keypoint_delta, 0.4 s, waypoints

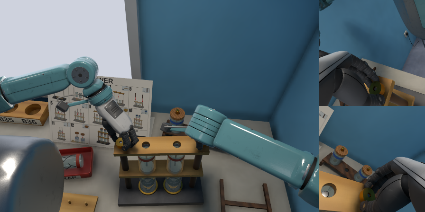R 125 587 415, -1 100 1, 42 0 91, 23, tips 13 27 124, 24 64 125, 6 65 125. L -104 588 408, 0 100 -1, -83 1 55, 24, tips 15 -27 125, 24 -65 125, 6 -65 125. Base. Camera 894, 1 73 68, 100 -1 0

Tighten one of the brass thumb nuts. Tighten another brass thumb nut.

R499500501520500489482500508t500497500i500504499m500502500 L501500499487500486509501518t500503500i500497500m500497500 B500500500
